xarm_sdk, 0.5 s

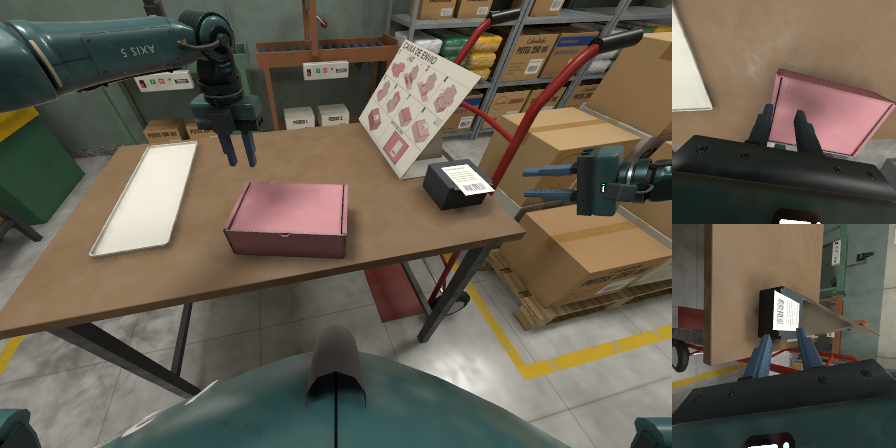R 532 -398 136, 64 58 -50, 36 34 87, 34. L 577 195 162, 0 1 -100, -5 -100 -1, 30. Base. Head 0 46. Camera 110 0 450, 70 0 -72, 0 -100 0
right.set_servo_cartesian([532.1, -398.4, 135.7, 119.8, 0.3, 132.5])
right.set_gripper_position(266)
left.set_servo_cartesian([576.8, 194.7, 162.4, -179.6, 0.3, -2.9])
left.set_gripper_position(235)
base.move(0.0, 0.0, 0.0)
head.move(0.0, 45.8)

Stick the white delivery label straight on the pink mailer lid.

right.set_servo_cartesian([538.7, -390.6, 117.9, 110.6, 0.3, 132.5])
right.set_gripper_position(235)
left.set_servo_cartesian([576.9, 194.7, 162.2, -179.6, 0.3, -2.9])
base.move(0.2, 0.4, 0.0)
